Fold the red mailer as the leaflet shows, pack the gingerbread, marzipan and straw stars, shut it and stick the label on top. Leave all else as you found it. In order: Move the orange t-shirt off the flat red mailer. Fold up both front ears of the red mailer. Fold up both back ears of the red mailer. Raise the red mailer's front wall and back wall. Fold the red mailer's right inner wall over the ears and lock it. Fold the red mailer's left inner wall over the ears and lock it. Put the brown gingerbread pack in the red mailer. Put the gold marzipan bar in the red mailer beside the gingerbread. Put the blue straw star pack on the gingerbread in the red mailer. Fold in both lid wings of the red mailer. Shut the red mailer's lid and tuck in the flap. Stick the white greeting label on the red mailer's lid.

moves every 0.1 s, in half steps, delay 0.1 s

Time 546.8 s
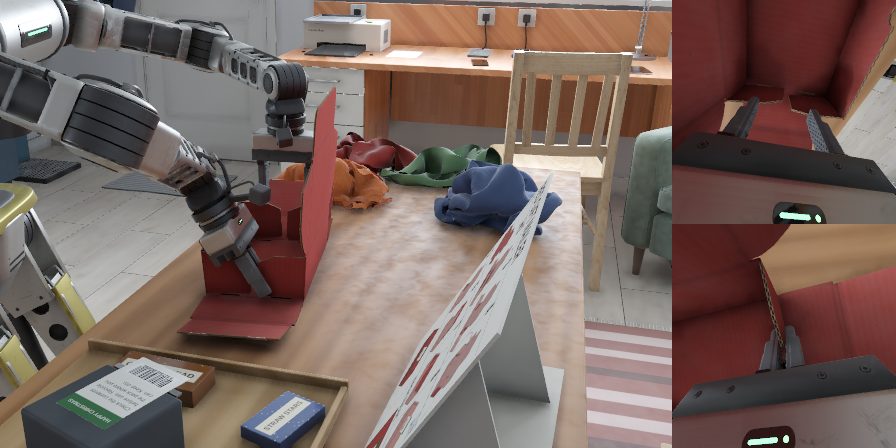C520 R469628525550586493487500401007e434549464 L473612583500600500402500518068e432552642

R500530500
R496532499
hold
R496532499
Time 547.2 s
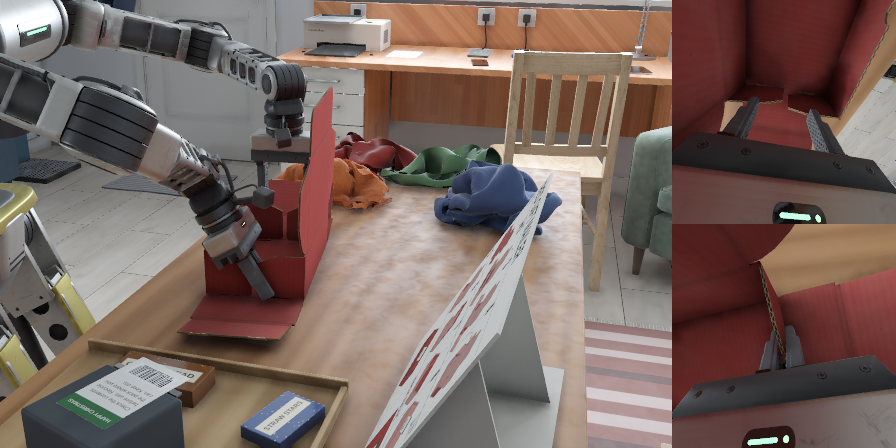C520 R470629525550587494487500401007e434550464 L472613583500600500402500518068e431552642

hold
hold
R493524500498500499511
R488512500
R479484503e503488499
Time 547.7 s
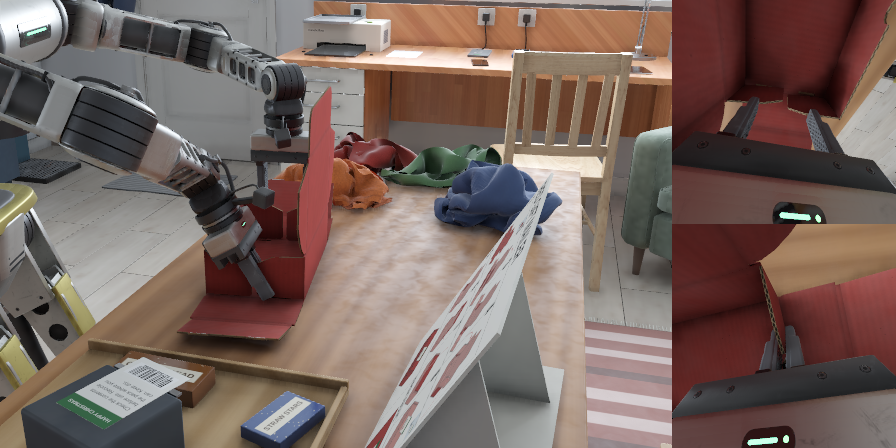C520 R470629525549587494487500401015e434550464 L472613583500600500402500518068e431553642

R472450503e503472495
R472418499e500458486
R472412489499502502496e494450472
R479436452501502513500e474452442
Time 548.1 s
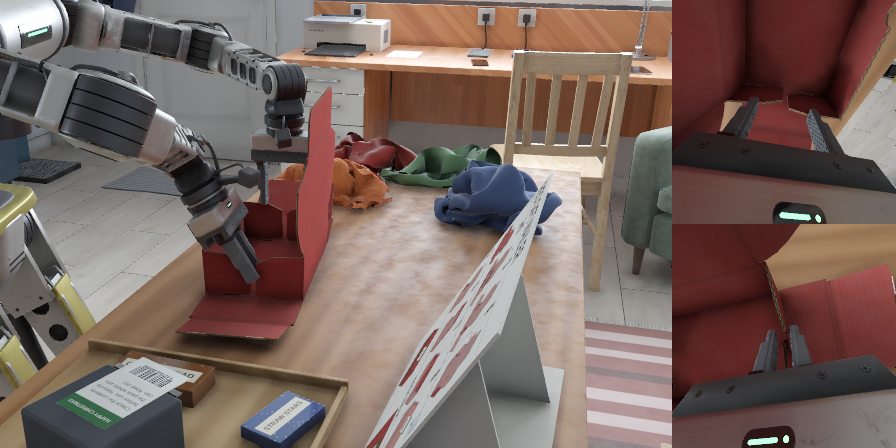C520 R464619525550587493487500401018e434544462 L472613583500600500402500519068e431553642

R490468417502500523490e451460415
R499494396503500528500e436470408
R503510394505500529495e433482420
R504522395505500529500e433490430
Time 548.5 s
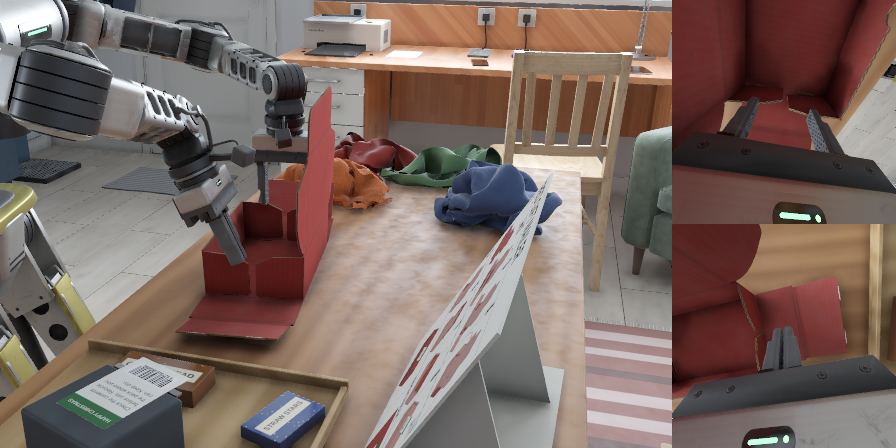C520 R460610510537593494486499401002e425536446 L472613583500600500402500519068e431552642

R503532397505500529500e443498448
R505546405504500531500e460506466
R506560418503500528500e479514484
R504582450502500525500
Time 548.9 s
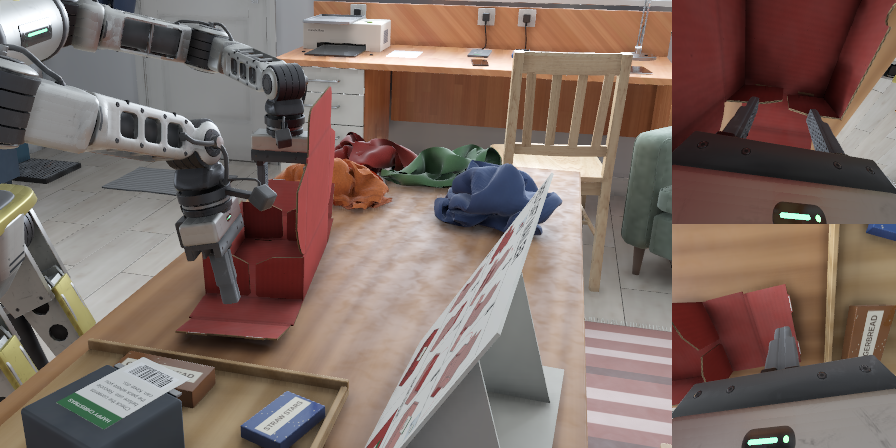C520 R461616488516599498487500401000e413535435 L472613583500600500402500519068e431553642

R504594483502500523500
R503572502500500514500
R502538504
R504528508
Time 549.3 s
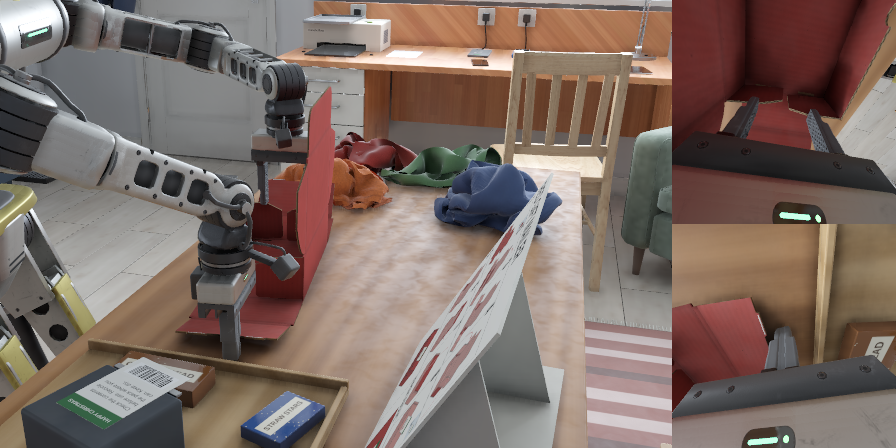C520 R461631481501600499486499401000e416541438 L472613583500600500402500519069e431553642

R504526512502500501500
R506518520511500498500
R506506528521500497500
R507488536532500495500
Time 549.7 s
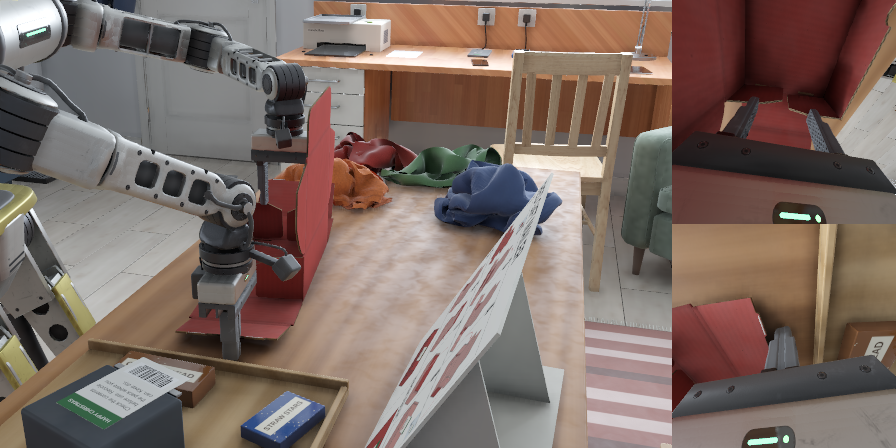C520 R461631481500600501486501401000e416541437 L472613583500600500402499519068e432553642

R507470533537500495500
R506452530538500494500
R507446536535500494500e471486479
R508444543527500496500
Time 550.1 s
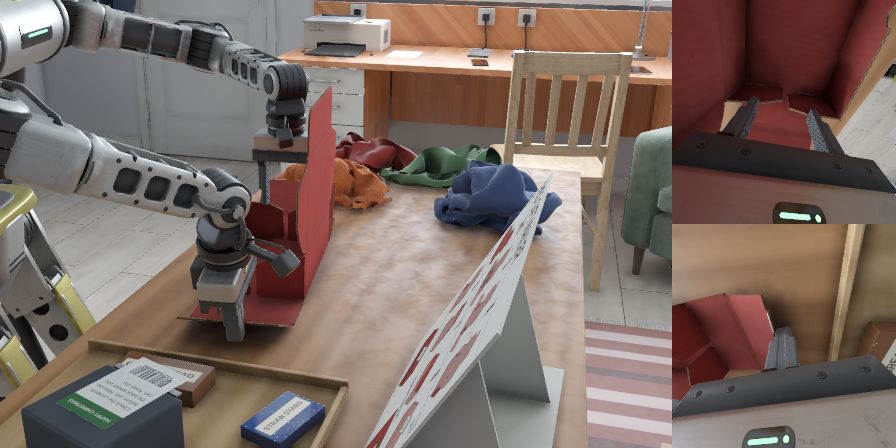C520 R462625488504597525487525404000e410542433 L473613584499600500402499518068e432553642

R510444550519500496500
R511448560513500499500
R510458564
R512470563
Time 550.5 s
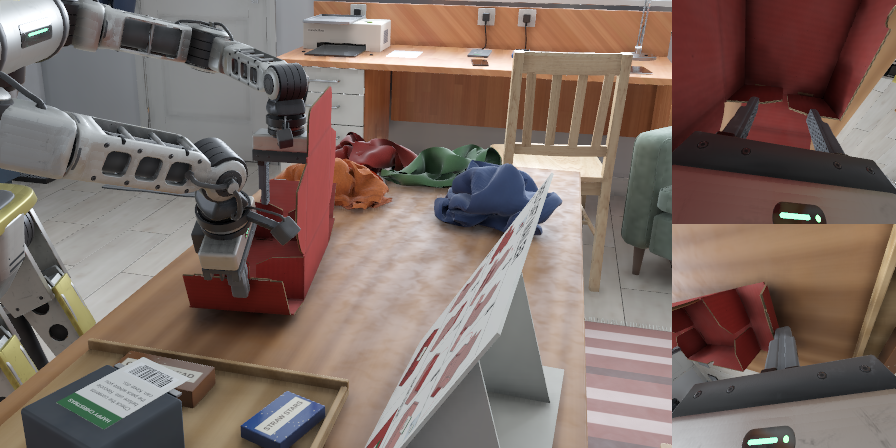C520 R463613498506592540488540409000e408539432 L473613584499600500402499518068e432552642

R509484556500500500525
R509494552
R509502552500500500540e535498530
R509510552499500502525e533498529
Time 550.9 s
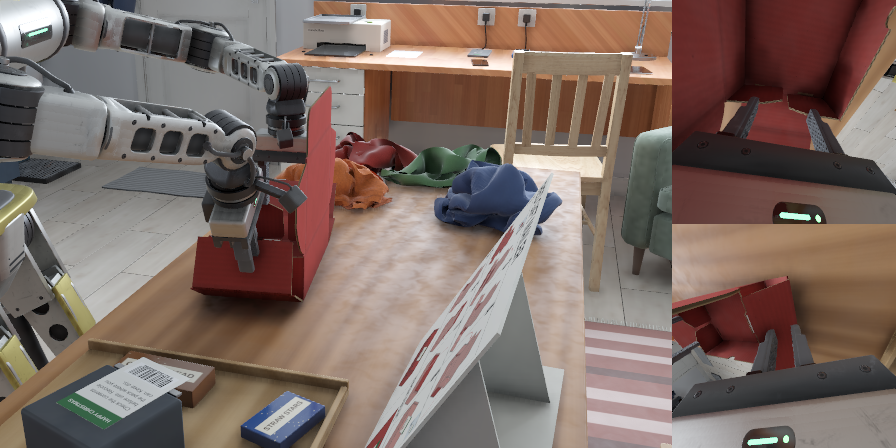C520 R465608510507591540488541409025e415538437 L473613584499600500402499518068e432552642

R509518549499498502519e532504531
R509524542
R508528539498500499505
R507530536493504493500
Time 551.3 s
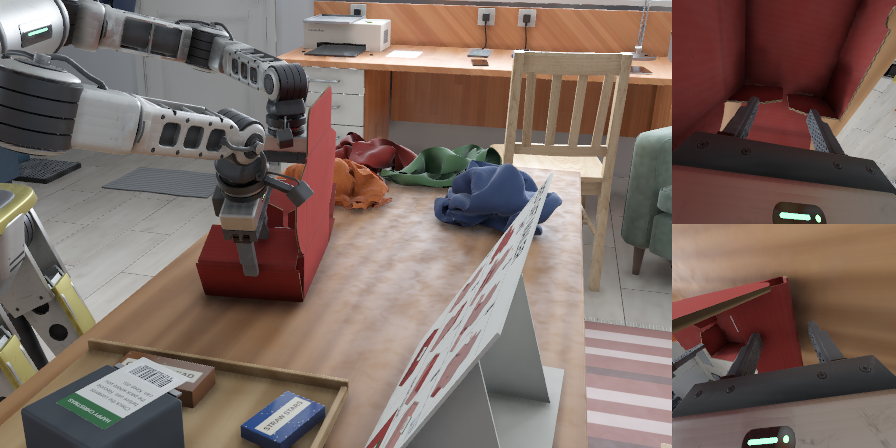C520 R466610520506592540488540409065e422539443 L473613584499600500402499518068e432552642

R507530533486506488500
R506530528479506484500
R505532522474508481493
R504530512472508477500
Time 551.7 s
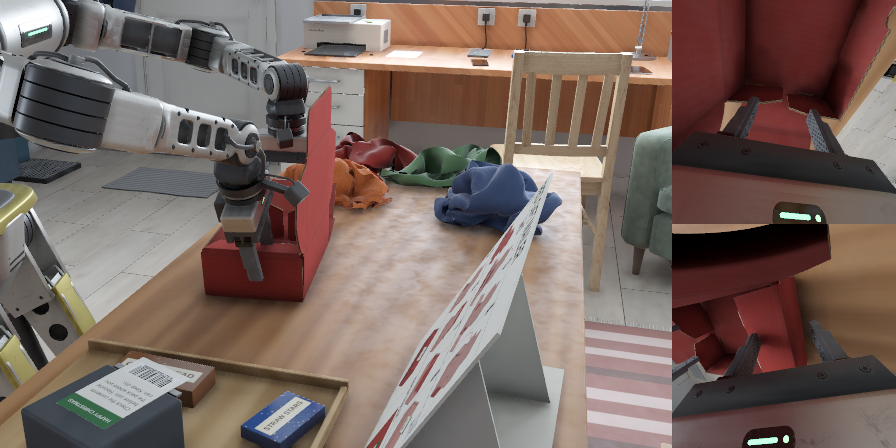C520 R467616527515594531487533406070e428540450 L473613584499600500402499518068e432552642

R503528502469506477491e529498547
R503528495468504479500
R502534487467504481486
R501528484472504481500
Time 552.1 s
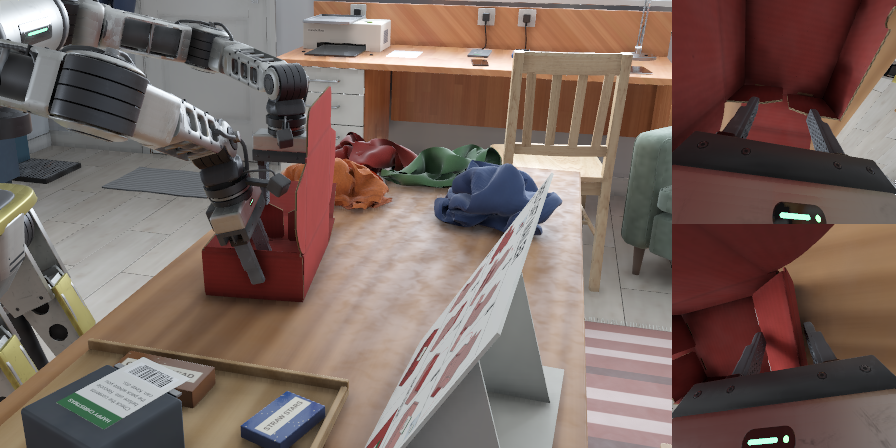C520 R467621529532594510487515402054e434540460 L473613583499600500402499518068e432552642

R501522484475502479486
R502522487484500480500
R503522485491500485487
R507522486496502492500
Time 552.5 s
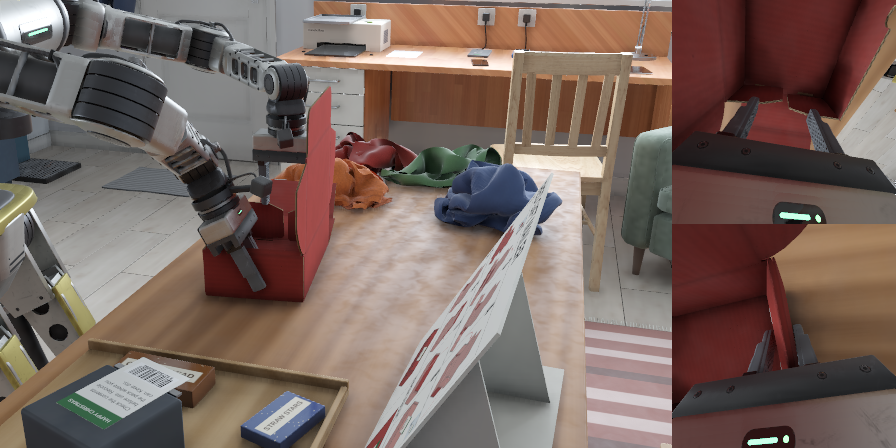C520 R467626527547588494487501401027e436543466 L473613583499600500402499518068e432552641

R512522489498500499492
R512522489498500499492
R514520493499498497494
R513520494499498497495
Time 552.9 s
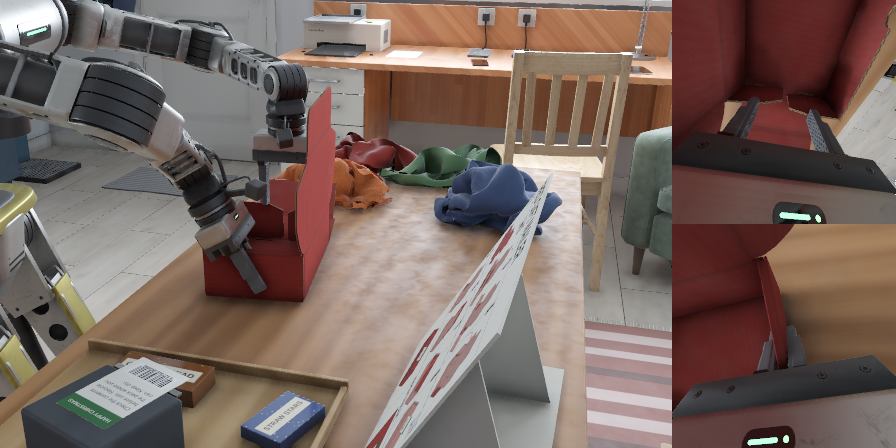C520 R467626525549587493486500401010e436544466 L473613583499600500402499518068e432552641

hold
hold
R512520496498500499509
R512524496e501508506
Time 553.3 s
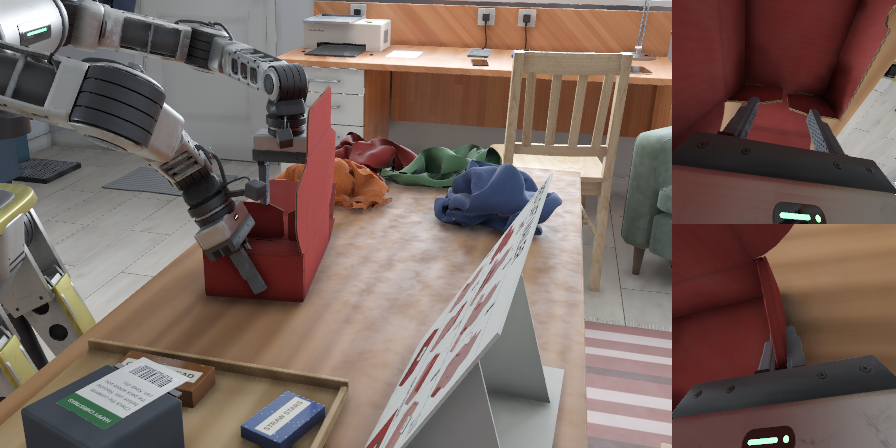C520 R467626525549587493486500401009e436544466 L473613583499600500402499518068e432553641

R512528496e501508506
R512538496e500516507
R512546496e499526509
R512552496e499528509
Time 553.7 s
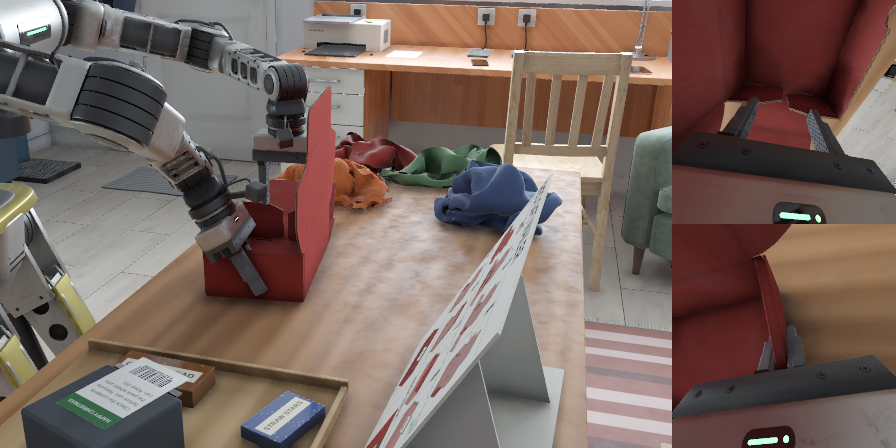C520 R467627525549587493486500401010e436544467 L473613583499600500402499518068e432552641

R512560496499498497500
R507506500499500502500 L507506500499500502500
hold
hold
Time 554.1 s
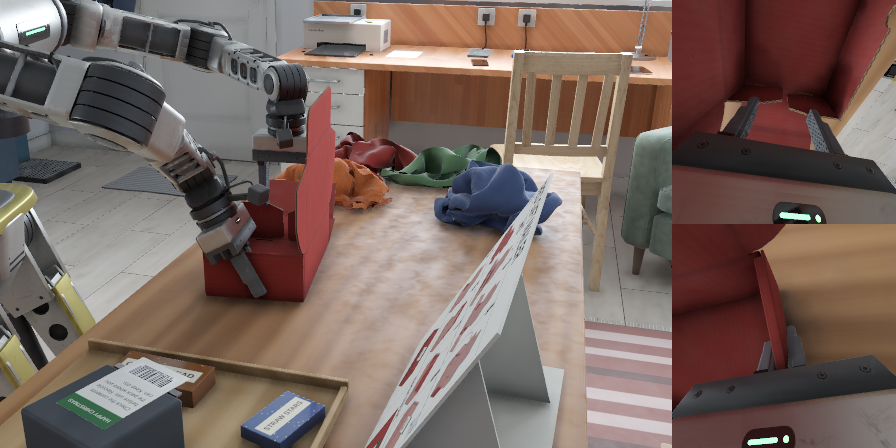C520 R467628525547588493486500401010e436544467 L473613583499600500402499519069e432552641

R509504501499500497500
hold
hold
hold
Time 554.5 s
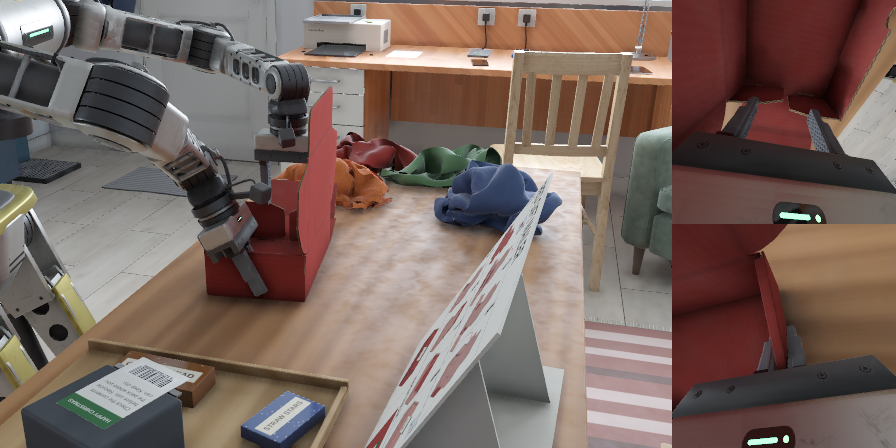C520 R468627526547588493486500401010e436544467 L474613584500600500402500518069e432552642

R514510497499498494490 L500490500499490504500
R522510495499498490500 L503476499498480506497
R520510494 L506474499497474505500
L506484499496470507489
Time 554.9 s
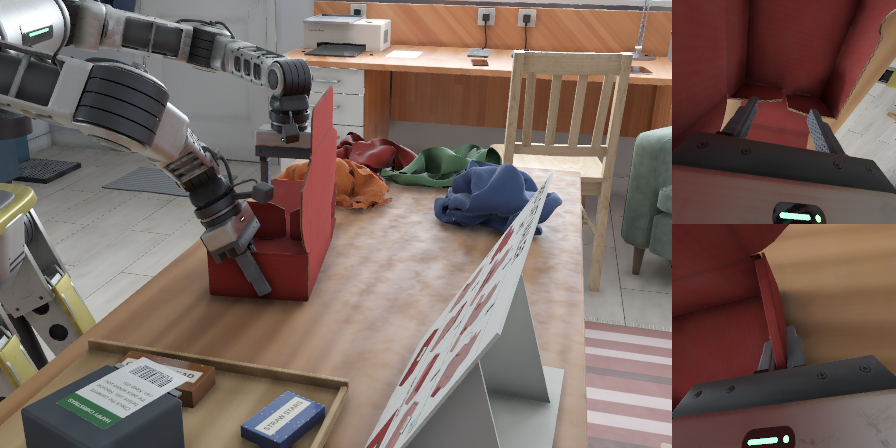C520 R469627526548588494487500401009e436544467 L474610584497600499401498511066e432552641

R512510493 L504490501496466509500
R510510492 L503492499496466509488
R507506483 L504492498496466507500
R498504470498504492500 L504492501496466507488
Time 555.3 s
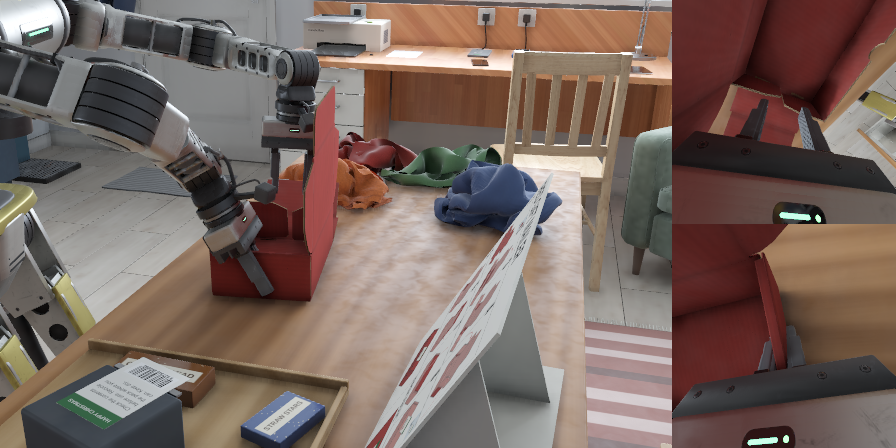C520 R470627526548587494487500401009e436544466 L474607583493600495401492488043e432551641

R486504452e487496472 L504492498495466508500
R476506441498504496500 L504492498495468508488
R470508430499506497500 L505494496496468507500
R465508422499508497500 L508498496496466507489
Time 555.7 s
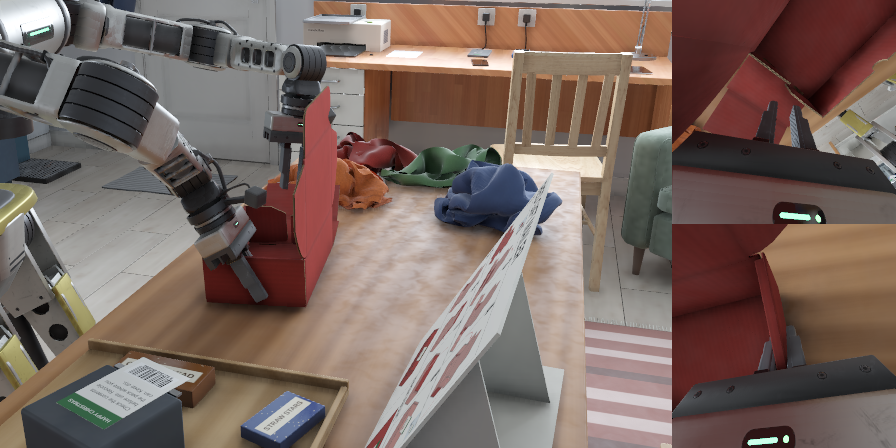C520 R468627518550586492484500401009e434542460 L475605583489599489408486464019e432552642

R463508418498508496500 L508502496496466507500
R460508419497508498500e445512431 L508508498497468508494
R461508422497508498500 L509510501496468507500
R463508428498508496500 L506510502496466507500
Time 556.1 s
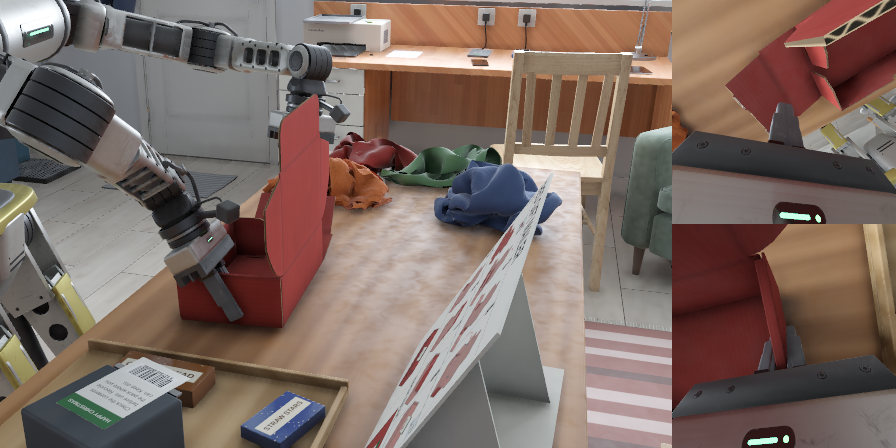C520 R460627502549586489478500403009e424542446 L477605583487598483421480443000e432553641

R469512441498506496500e450512455 L504510505496466507500e495502508
R476516456498504499500e455520466 L503510502495468508500
R487518472497502498500 L506510502495466508500
L505512503496466507500
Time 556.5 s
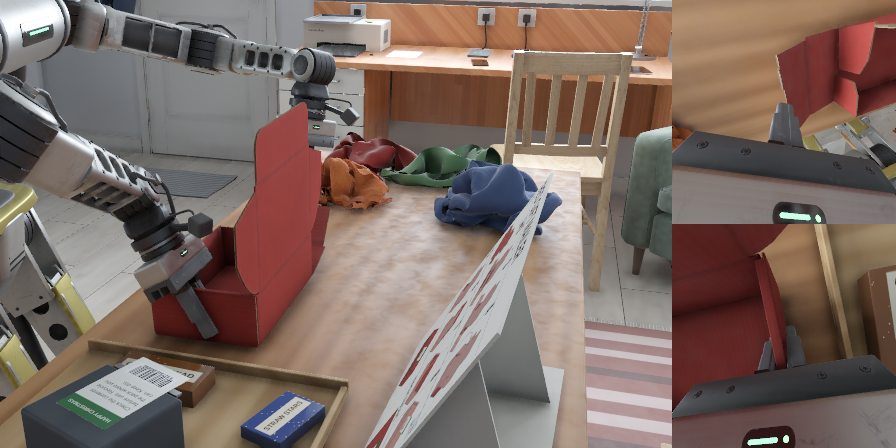C520 R453627490548587487473501404009e414543436 L478607583487596476438474426000e430554643

L504512505496466507500
L503512502496468507500
L504510501496468507500
L503510502497470508500
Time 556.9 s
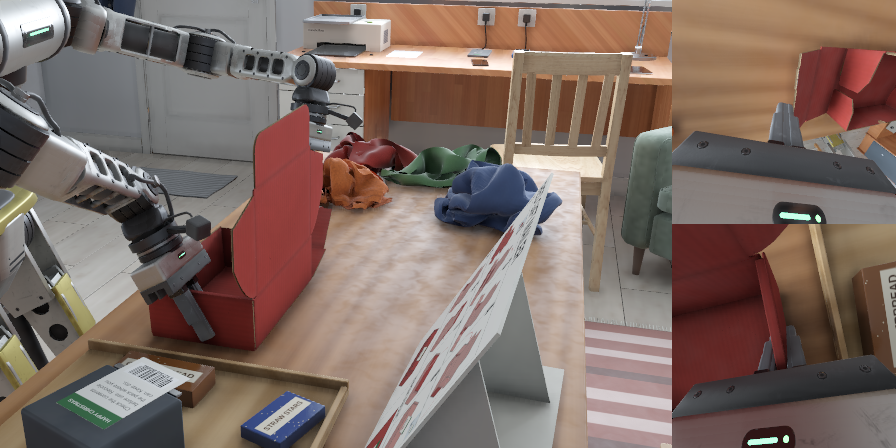C520 R453627490547587487472501404009e413544435 L479609584489595470460468414000e428556645

L503506502497480505500
L502502501499492502500
hold
hold
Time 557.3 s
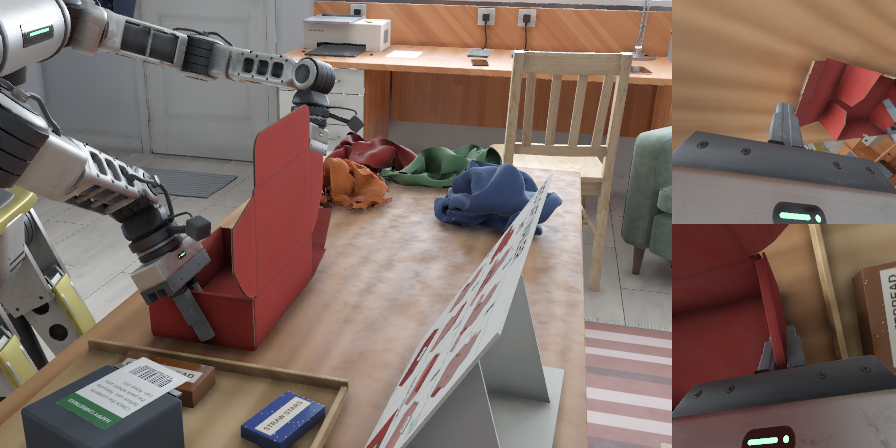C520 R453627490547587487472501404009e413544435 L479610585490594466475465410000e427557646

L501500498
hold
L502500497
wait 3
L514524490500502500500
